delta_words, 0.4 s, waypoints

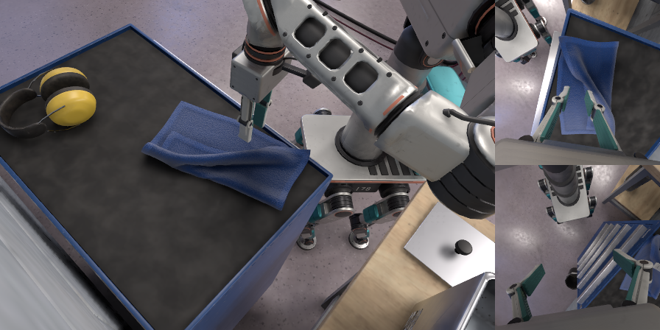R 219 413 776, 0 100 0, 5 0 -100, 144. L 64 545 455, 1 100 0, -58 0 -81, 36. Camera 1596, 8 83 55, 100 -10 0

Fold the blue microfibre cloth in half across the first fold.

R right 0 tipaway 0 L left 111 down 4 away 18 ccw 35
